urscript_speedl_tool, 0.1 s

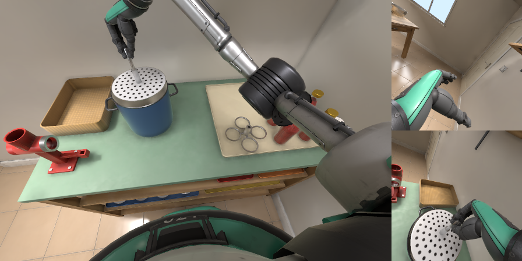R -196 227 433, -7 100 -3, -86 -4 51, 0, tips 14 41 124, 25 55 127, 6 49 123, -10 42 56, -22 42 51. L -647 287 59, -59 33 74, 78 1 63, 96, tips 15 12 123, 21 -106 124, 4 -106 125, -13 -107 122, -28 -104 102. Base. Camera 542, 1 82 57, 100 -1 0

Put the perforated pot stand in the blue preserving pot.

speedl(in_tool([-0.007, -0.008, 0.084, -0.05, 0.06, 0.00]), a=5) # right
rq_move(255) # right
set_thumb([0.000, 0.000, 0.000]) # right
set_index([0.000, 0.000, 0.000]) # right
set_middle([0.000, 0.000, 0.000]) # right
set_ring([0.000, 0.000, 0.000]) # right
set_little([0.000, 0.000, 0.000]) # right
speedl(in_tool([0.000, 0.000, 0.000, 0.00, 0.00, 0.00]), a=5) # left
rq_move(0) # left
set_thumb([0.000, 0.000, 0.000]) # left
set_index([0.000, 0.000, 0.000]) # left
set_middle([0.000, 0.000, 0.000]) # left
set_ring([0.000, 0.000, 0.000]) # left
set_little([0.000, 0.000, 0.000]) # left
set_base([0.000, 0.000, 0.00])
